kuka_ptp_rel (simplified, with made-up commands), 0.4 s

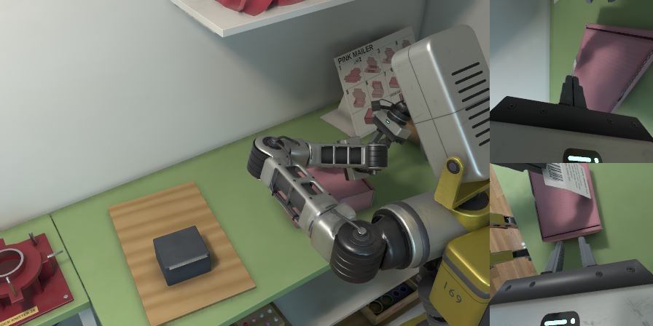R joints 74 46 -73 87 -79 75 -51, 509 -156 146, 4 50 -87, 100 -5 2, 28. L joints 94 12 -105 109 -142 85 15, 493 -21 173, 78 -2 -62, -62 2 -78, 0. Torso joints 406. Base. Camera -439 636 1060, 72 -29 -63, -39 -92 -2

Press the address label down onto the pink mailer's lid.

R: PTP_REL {A1 0.05, A2 0.03, A3 0.04, A4 -0.02, A5 0.07, A6 0.08, A7 -0.02}
L: PTP_REL {A1 -2.94, A2 -1.77, A3 -4.38, A4 0.67, A5 -4.28, A6 0.38, A7 4.98}
L: GRIP(0.4)
